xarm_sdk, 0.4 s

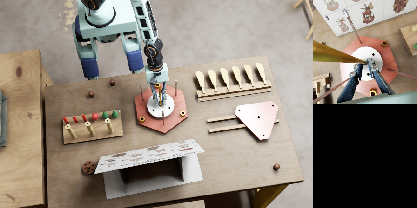R 490 211 71, 44 0 -90, -2 -100 -1, 19. Base. Camera 1294 134 1747, -43 3 -90, 16 99 -4
arm.set_servo_cartesian([489.9, 211.5, 71.2, -179.6, -26.0, -1.2])
arm.set_gripper_position(116)
base.move(0.0, 0.0, 0.0)

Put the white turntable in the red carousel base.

arm.set_servo_cartesian([489.9, 211.4, 62.6, -179.6, -26.0, -1.3])
arm.set_gripper_position(0)
